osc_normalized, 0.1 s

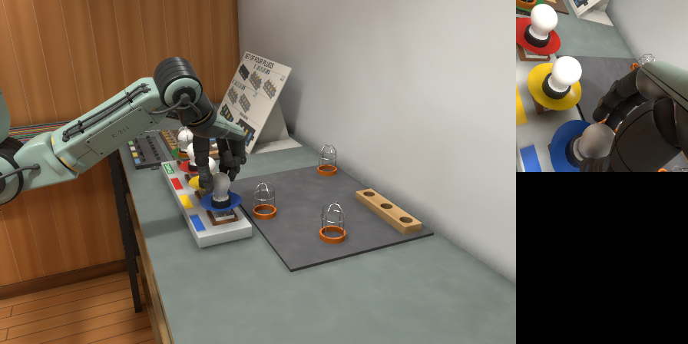R 477 109 128, 1 0 -100, 63 78 1, 48, tips 20 23 148, 31 90 150, 8 89 150, -14 49 79. Base. Camera 419 -762 512, 15 91 -39, 98 -17 -3

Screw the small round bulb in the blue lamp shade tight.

[0.000, 0.000, 0.000, 0.001, -0.002, 0.225, 0.25, 0.004, 0.018, 0.000, 0.000, -0.014, 0.000, 0.000, -0.016, 0.000, 0.000, 0.000, 0.000, 0.000, 0.000, 0.000]
